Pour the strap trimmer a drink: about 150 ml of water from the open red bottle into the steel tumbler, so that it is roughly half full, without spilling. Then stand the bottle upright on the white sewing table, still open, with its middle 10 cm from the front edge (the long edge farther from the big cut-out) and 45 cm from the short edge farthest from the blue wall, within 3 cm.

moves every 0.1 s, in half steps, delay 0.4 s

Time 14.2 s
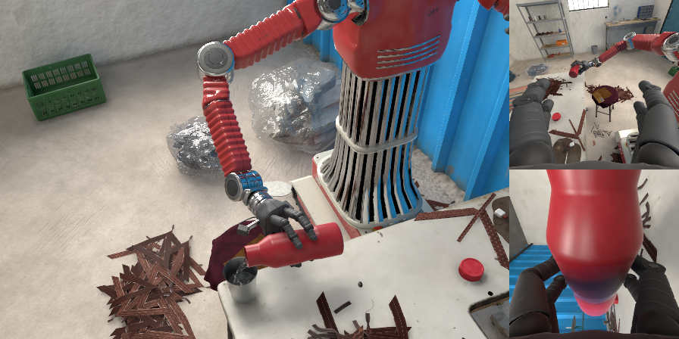C545 R515735418557502418495600499048t518468644i518532646m482538646r482464646e465693536 L645662502408531476478511597126t518574647i518426647m482426647r482574647e715710560

R500500502498500504500
R500506502497500510500
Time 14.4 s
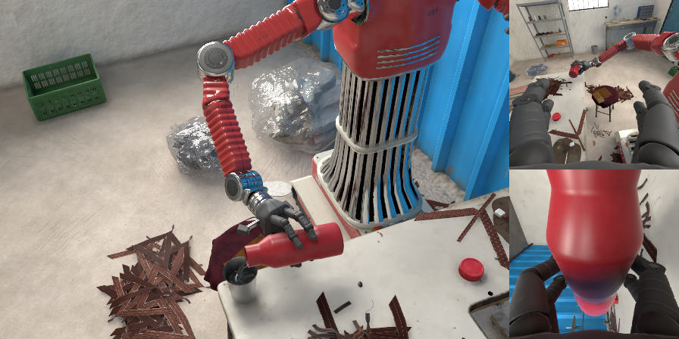C545 R515735418557502418495600499048t518468644i518532646m482538646r482464646e465693536 L645662502408531476479511597126t518574647i518426647m482426647r482574647e715710560

R502514502495500516500
R502520502494500523500
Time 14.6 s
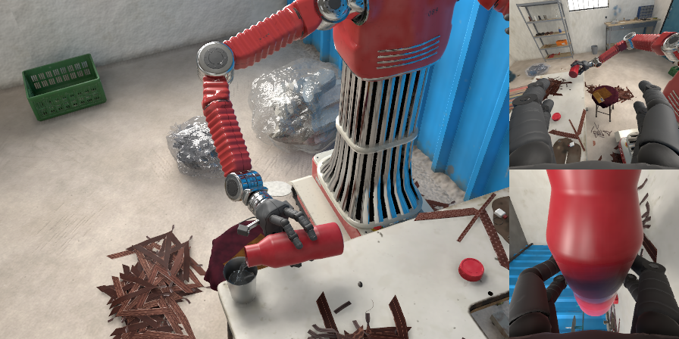C545 R515736418557502418495600499048t518468644i518532646m482538646r482464646e465693536 L645662502408531476478511597126t518574647i518426647m482426647r482574647e715710560

R500526502495500529500
R498522502493500533500
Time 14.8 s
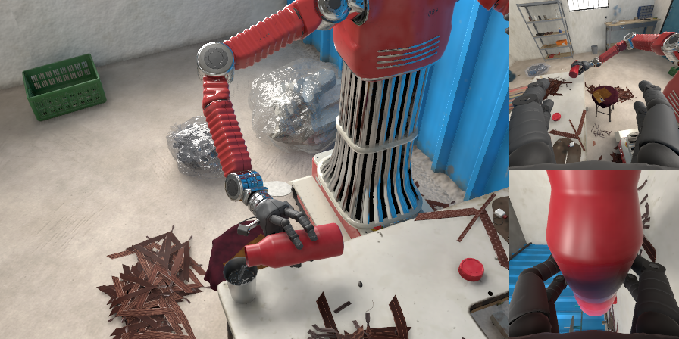C545 R515737418557504418490599498048t518468644i518532646m482538646r482464646e465693535 L645662502408531476478511597126t518574647i518426647m482426647r482574647e715710560

R496512500493500533500
R494496501493500533500
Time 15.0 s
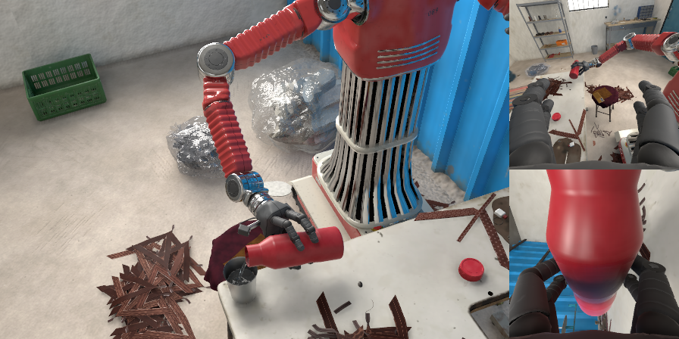C545 R515739418556506418483598496048t518468644i518532646m482538646r482464646e466694535 L645662502408531476478511597126t518574647i518426647m482426647r482574647e715710560

R492478501493500533500
R490466501493500533500
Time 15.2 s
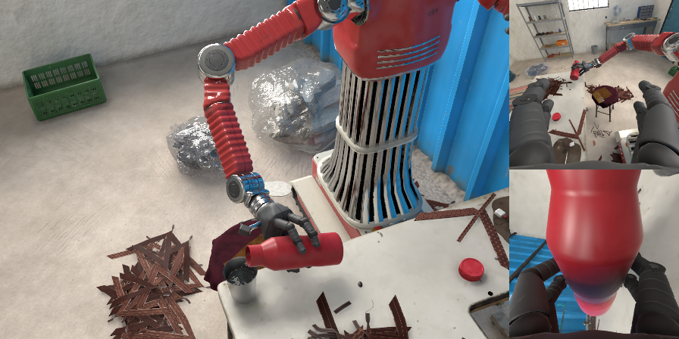C545 R515742418555511417471596493048t518468644i518532646m482538646r482464646e466694535 L645662502408531476478511597126t518574647i518426647m482426647r482574647e715710560

R488460499493500531500
R490460499493500531500
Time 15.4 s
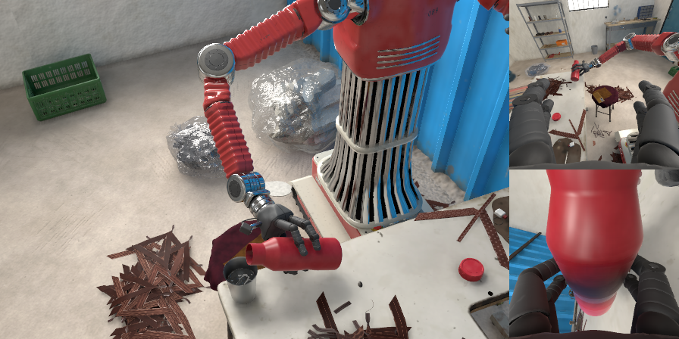C545 R514743417554515417460591491048t518468644i518532646m482538646r482464646e465693536 L645662502408531476478511597126t518574647i518426647m482426647r482574647e715710560

R488460499493500531500
R488462499493500529500
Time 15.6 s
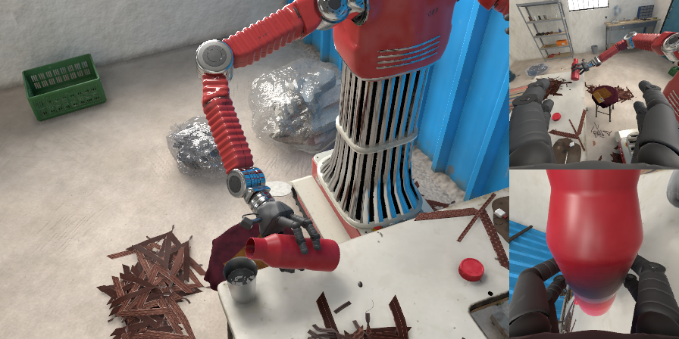C545 R513739417551521416446583488048t518468644i518532646m482538646r482464646e464690537 L645662502408531476479511597126t518574647i518426647m482426647r482574647e715710560

R488470501494500525500
R492478501496500518500
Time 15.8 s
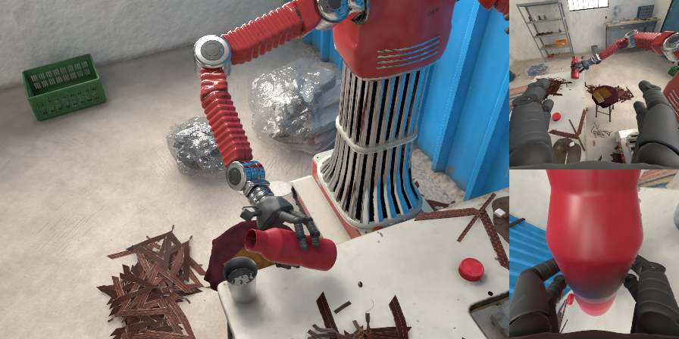C545 R512737417549523416439578486048t518468644i518532646m482538646r482464646e463688538 L645662502408531476479511597126t518574647i518426647m482426647r482574647e715710560

R494484501497500512500
R496490502499498506500
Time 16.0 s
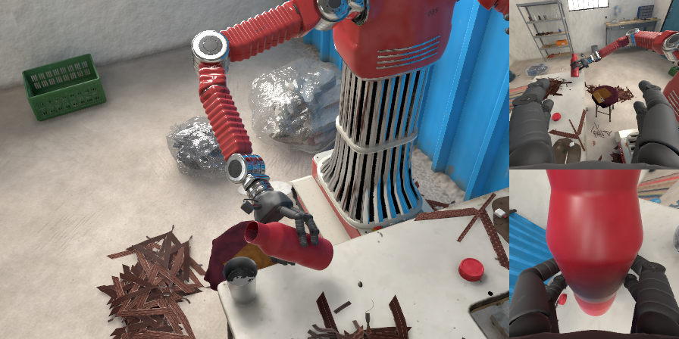C545 R511733416546526415430570484048t518468644i518532646m482538646r482464646e462686539 L645662502408531476479511597126t518574647i518426647m482426647r482574647e715710560

hold
R500496502500500500500
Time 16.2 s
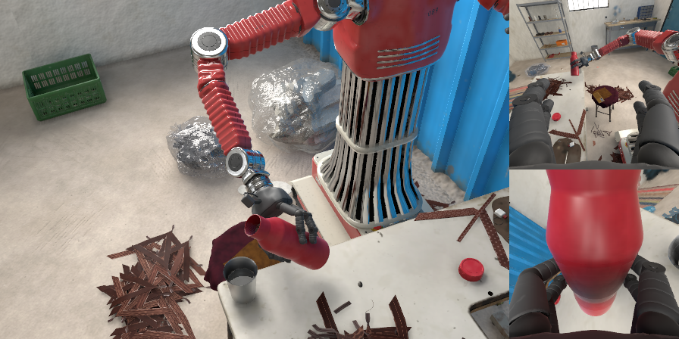C545 R509731416544528415425564483048t518468644i518532646m482538646r482464646e462684540 L645662502408531476479511597126t518574647i518426647m482426647r482574647e715710560

hold
R500496502
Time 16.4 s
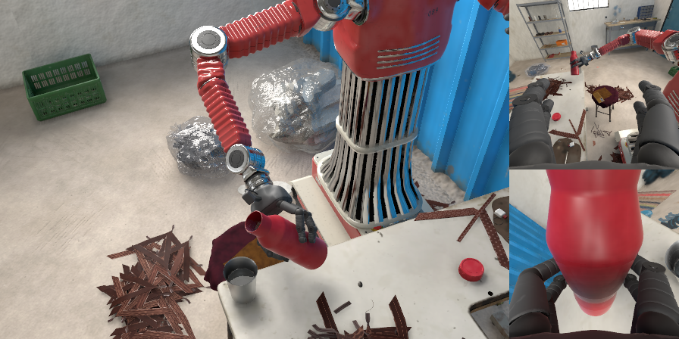C545 R509730416543529415423562482048t518468644i518532646m482538646r482464646e462684540 L645662502408531476479511597126t518574647i518426647m482426647r482574647e715710560

hold
hold
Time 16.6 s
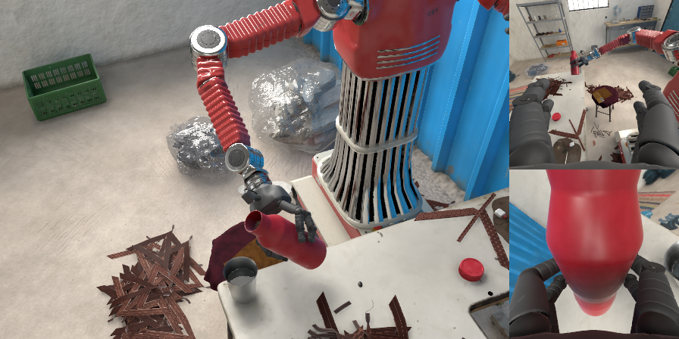C545 R509730416543529415423562482048t518468644i518532646m482538646r482464646e462684540 L645662502408531476479511597126t518574647i518426647m482426647r482574647e715710560

hold
hold
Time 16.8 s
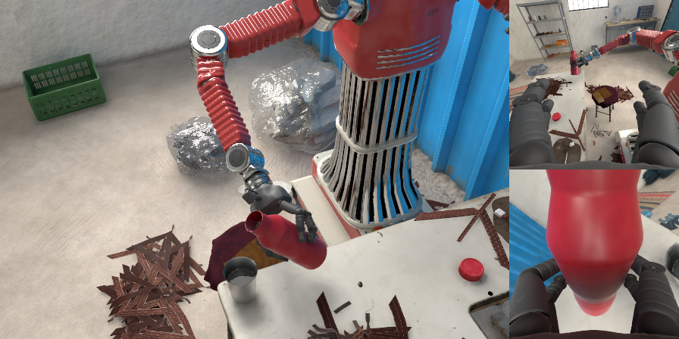C545 R509730416543529415423562482048t518468644i518532646m482538646r482464646e462684540 L645662502408531476479511597126t518574647i518426647m482426647r482574647e715710560

hold
hold
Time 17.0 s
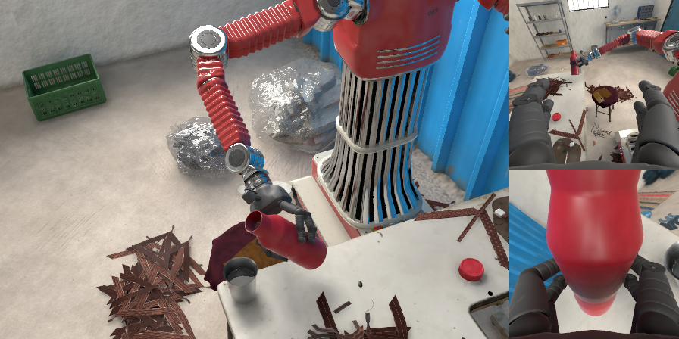C545 R509730416543529415423562482048t518468644i518532646m482538646r482464646e462684540 L645662502408531476479511597126t518574647i518426647m482426647r482574647e715710560

hold
R504496504498500502500
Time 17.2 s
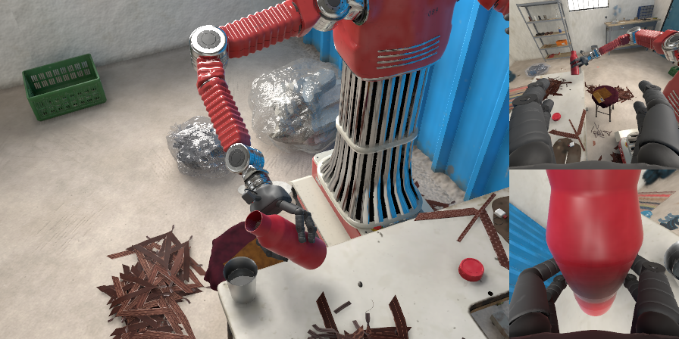C545 R509730416543529415423562482048t518468644i518532646m482538646r482464646e462684540 L645662502408531476478511597126t518574647i518426647m482426647r482574647e715710560

R508494503499500506500
R512494503499500506500
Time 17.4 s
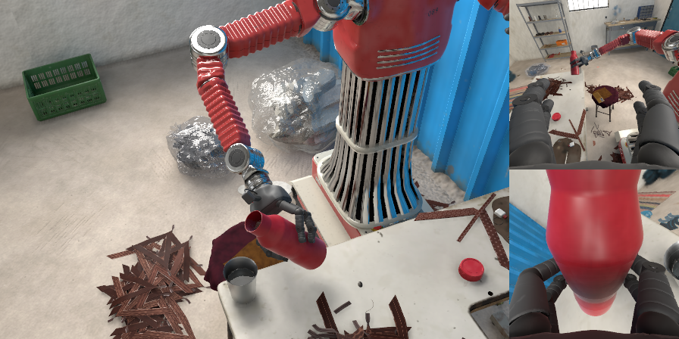C545 R509730416543529415423562482048t518468644i518532646m482538646r482464646e462684540 L645662502408531476478511597126t518574647i518426647m482426647r482574647e715710560

R514492503499500506500
R514494505499500506500e500506502
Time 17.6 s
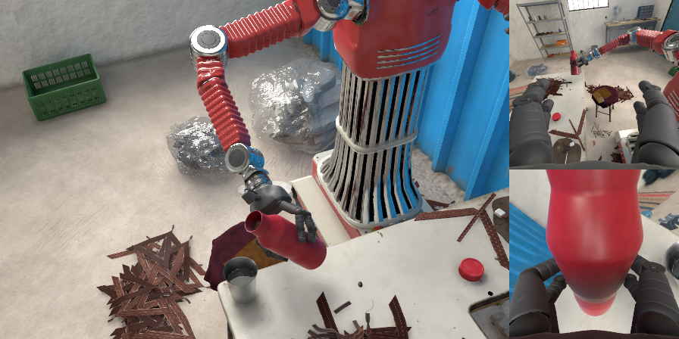C545 R509730416543529415423561482048t518468644i518532646m482538646r482464646e462684540 L645662502408531476478511597126t518574647i518426647m482426647r482574647e715710560

R513494507497500506500e498514504 Le498502498
R513498509499498508500
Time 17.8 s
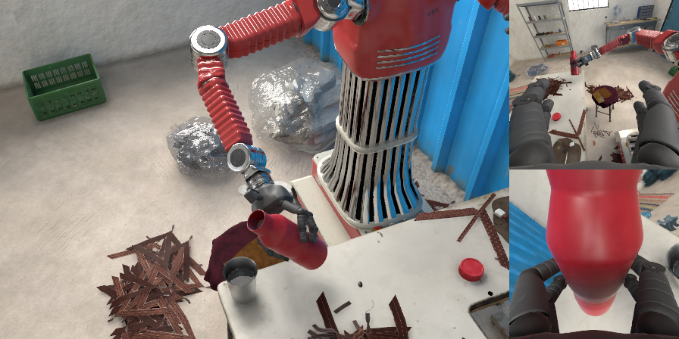C545 R510730416542530414421559481048t518468644i518532646m482538646r482464646e462684540 L645662502408531476478511597126t518574647i518426647m482426647r482574647e715710560

R523494510497498514500e501522506 Le498500500
R531490509494496519500e501534508
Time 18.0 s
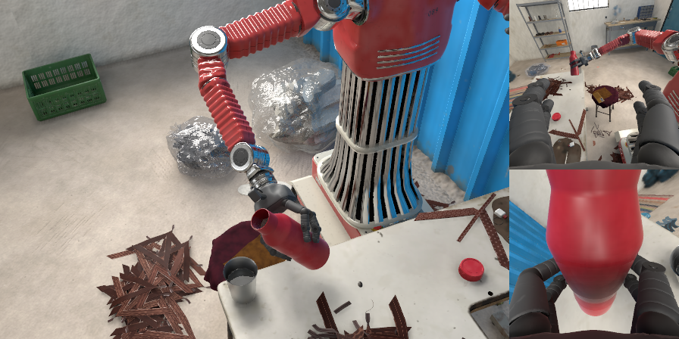C545 R512729416542530414420557481048t518468644i518532646m482538646r482464646e462685540 L645662502408531476478511597126t518574647i518426647m482426647r482574647e715710560

R539490511492496523500e503536506
R549488514491492529500e506536499
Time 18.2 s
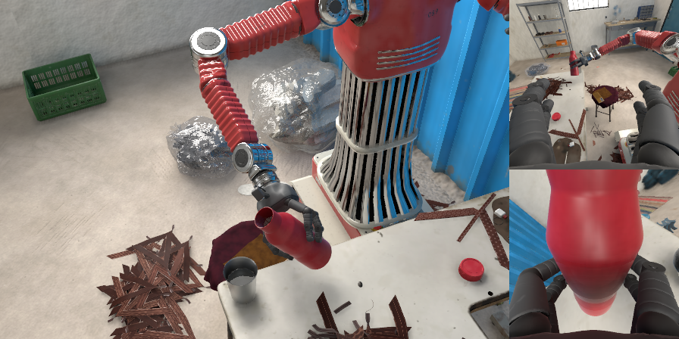C545 R514730417541532415418553480048t518468644i518532646m482538646r482464646e462686541 L645662502408531476479511597126t518574647i518426647m482426647r482574647e715710560

R560488515491488531500e507528493
R564488514491484529500e509522489
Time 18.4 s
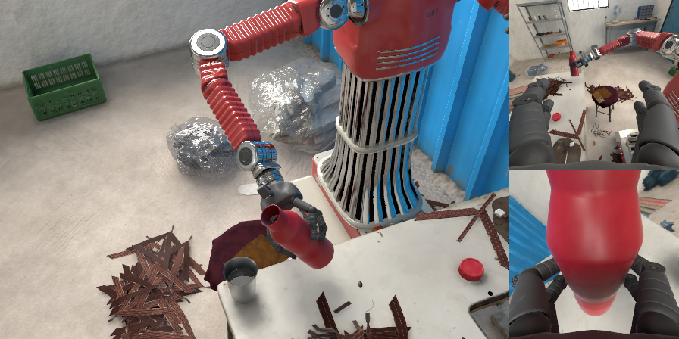C545 R517730418541532415416549478048t518468644i518532646m482538646r482464646e462688541 L645662502408531476479511597126t518574647i518426647m482426647r482574647e715710560

R566490516489480529500e511516485
R568492516488478525500e513516483
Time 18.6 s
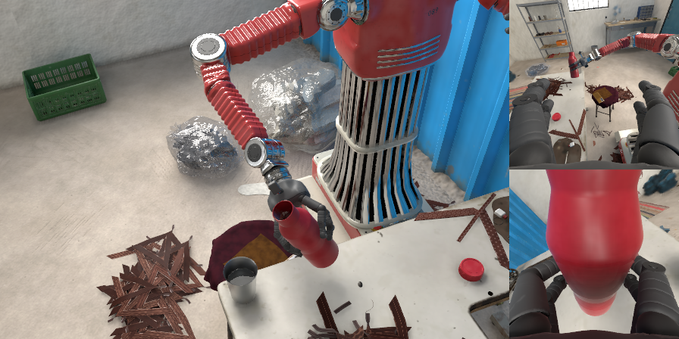C545 R522729419539534415411539475048t518468644i518532646m482538646r482464646e462693541 L644662502408531476479511597126t518574647i518426647m482426647r482574647e715710560

R570494516488476523500e514512479
R574498518490474521500e516512476
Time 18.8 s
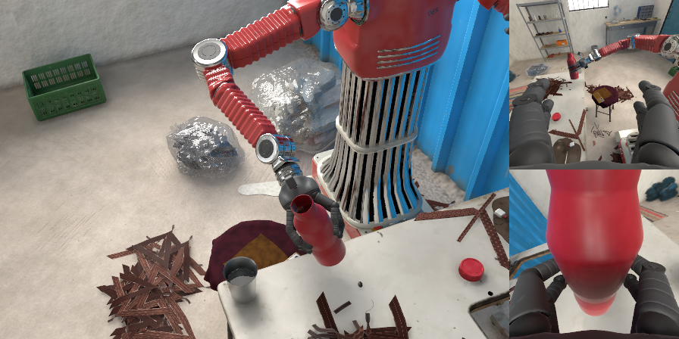C545 R528729420540536416409527469048t518468644i518532646m482538646r482464646e463695540 L645662502408531476478511597126t518574647i518426647m482426647r482574647e715710560

R578498519490470519500e518516476
R588502522493468513500e522518472
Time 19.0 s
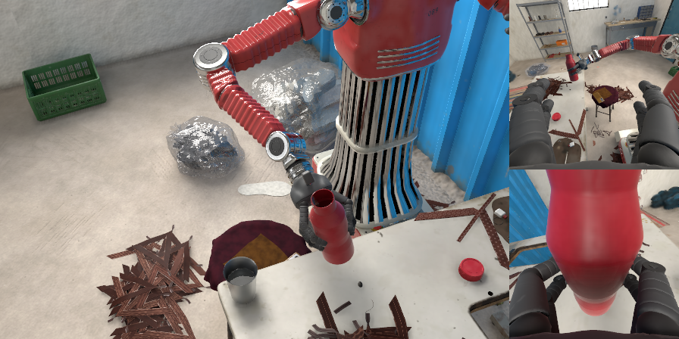C545 R536728422543536417410516460048t518468644i518532646m482538646r482464646e465697538 L645662502408531476478511597126t518574647i518426647m482426647r482574647e715710560

R590508522495468507500e525518468
R592514522498470502500e529518465
